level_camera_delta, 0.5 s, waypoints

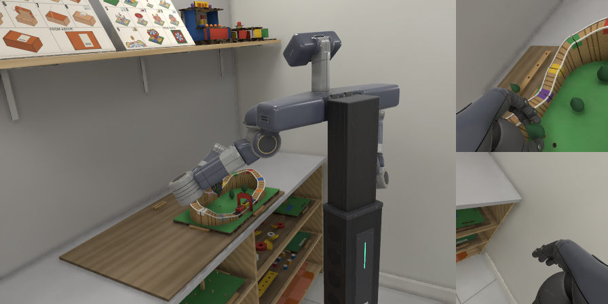R 633 552 1724, 0 100 0, 10 0 99, 96, tips 15 -12 123, 21 106 124, 4 106 125, -13 107 122, -28 104 102. L -94 618 1513, 6 100 6, 48 2 -88, 18, tips 15 -30 124, 24 -63 126, 6 -63 125, -10 -43 56, -22 -42 51. Base. Camera 725, -2 28 96, 100 8 0

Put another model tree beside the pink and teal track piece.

R500501501500500500500 L504532493500501499486t501487497i499508498m500505498r500501501l500500500 B500500500
